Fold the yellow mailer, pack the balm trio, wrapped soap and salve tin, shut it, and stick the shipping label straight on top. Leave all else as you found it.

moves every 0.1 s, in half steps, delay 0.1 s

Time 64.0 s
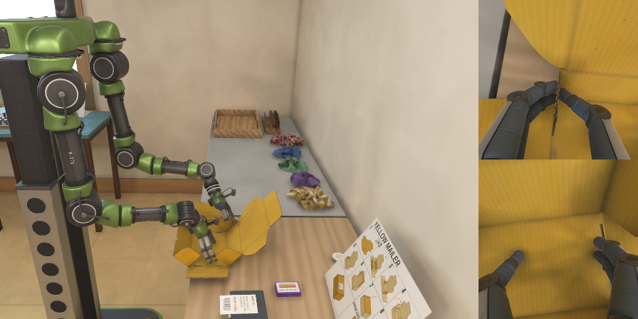C523 R480726548543590497502496400107t500437645i512561647m488563646e380651500 L496716586548588502505500400000t500506644i512493646m488492647e384651610

L469504496502502450500
L470508497502500450500
L474508498502500459500
L482506500
L489504499501500489500
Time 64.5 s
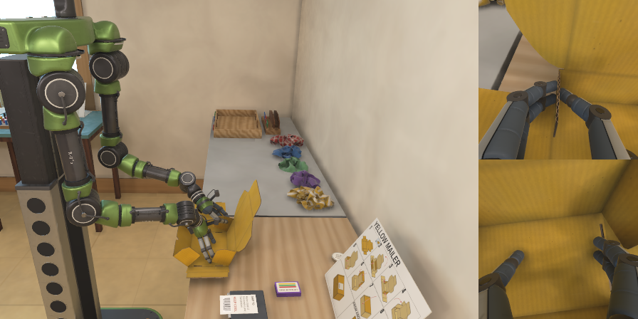C523 R480726548543590497502496400107t500437645i512561647m488562646e380651500 L491716585576565503504500400000t500506644i512493646m488492646e367651611

hold
hold
hold
R500500500500500500500
hold
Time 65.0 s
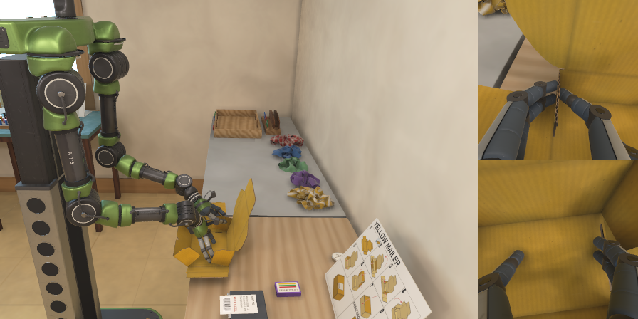C523 R480726548543590497502496400107t500437645i512561647m488562646e380651500 L490716585579561504505500400000t500506644i512493646m488492646e365651612

hold
hold
hold
hold
L498504499t500478487
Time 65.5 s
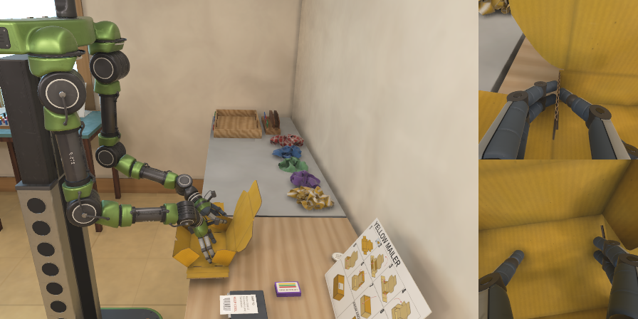C523 R480726548543590497502496400108t500437645i512561647m488563647e380651500 L490716585579561503505500400000t500506644i512493646m488493646e365651612

Ri500501500m500499500 L500506500
Rt500499500i500502500m500501500 L502506501
R498498499t500498500i500503500 L502508501
R491484500496502503500
R482466500495500502500t500498500m500501500 L500508500
